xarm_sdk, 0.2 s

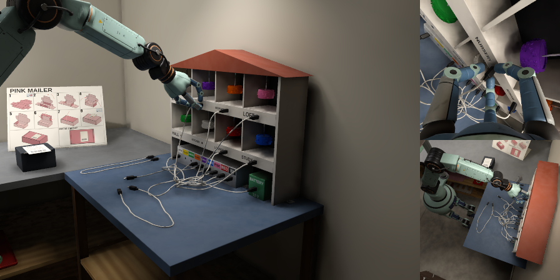R 716 89 265, 77 4 -64, 36 -85 38, 22, tips 0 -19 146, 15 9 144, -17 11 147. Base. Camera -17 -975 454, 58 78 -24, 80 -59 1
arm.set_servo_cartesian([716.0, 89.2, 264.9, 149.1, -41.8, 44.9])
arm.set_gripper_position(131)
arm.move_thumb(0.0, -19.3, 146.2)
arm.move_index(15.2, 8.7, 144.3)
arm.move_middle(-17.1, 10.7, 146.9)
base.move(0.0, 0.0, 0.0)

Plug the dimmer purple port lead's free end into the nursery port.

arm.set_servo_cartesian([707.7, 88.7, 267.5, 149.1, -41.5, 44.9])
arm.set_gripper_position(47)
arm.move_thumb(0.0, -9.8, 142.1)
arm.move_index(7.8, 4.7, 140.9)
arm.move_middle(-5.7, 3.2, 139.8)
